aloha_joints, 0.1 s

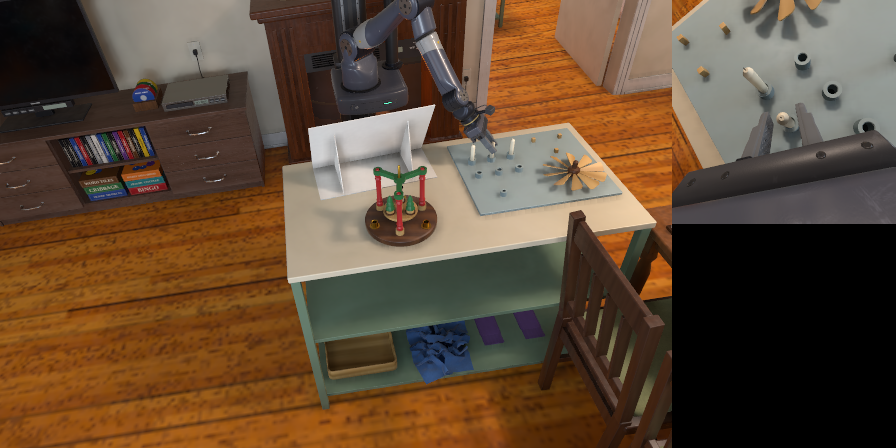R joints -35 60 83 -99 -19 -107, 512 398 68, 25 56 -79, 92 -40 1, 32. Torso joints 567. Base. Camera 1961 -197 1112, -75 1 -67, 11 99 -11
[-0.602, 1.047, 1.447, -1.728, -0.332, -1.862, 0.29, 0.567, 0.000, 0.000, 0.000]

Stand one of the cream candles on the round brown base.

[-0.602, 1.047, 1.446, -1.736, -0.332, -1.854, 0.09, 0.567, 0.000, 0.000, 0.000]
